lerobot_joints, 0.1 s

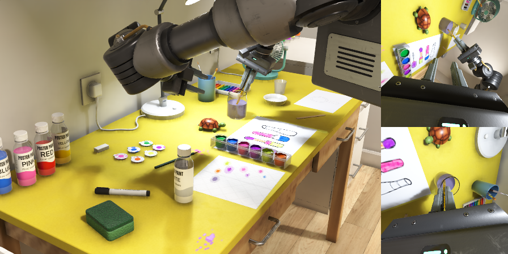R joints 82 19 -104 66 -53 -8 -158, 684 -166 117, 31 14 -94, 86 39 34, 5. L joints 59 24 -61 62 -57 22 -45, 625 54 178, 5 -88 -47, 26 -44 86, 33. Torso joints 771. Camera -398 806 591, 75 -53 -40, -57 -82 1
{"right_j1.pos": 82.3, "right_j2.pos": 19.0, "right_j3.pos": -104.4, "right_j4.pos": 65.9, "right_j5.pos": -53.5, "right_j6.pos": -7.7, "right_j7.pos": -157.6, "right_grip.pos": 5, "left_j1.pos": 59.3, "left_j2.pos": 23.7, "left_j3.pos": -60.7, "left_j4.pos": 62.4, "left_j5.pos": -57.0, "left_j6.pos": 22.0, "left_j7.pos": -44.7, "left_grip.pos": 30, "t1.pos": 771.4}

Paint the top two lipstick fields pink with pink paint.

{"right_j1.pos": 82.3, "right_j2.pos": 17.6, "right_j3.pos": -104.7, "right_j4.pos": 62.1, "right_j5.pos": -53.1, "right_j6.pos": -5.8, "right_j7.pos": -159.2, "right_grip.pos": 0, "left_j1.pos": 59.3, "left_j2.pos": 23.6, "left_j3.pos": -60.7, "left_j4.pos": 62.5, "left_j5.pos": -57.0, "left_j6.pos": 21.9, "left_j7.pos": -44.6, "left_grip.pos": 30, "t1.pos": 771.4}
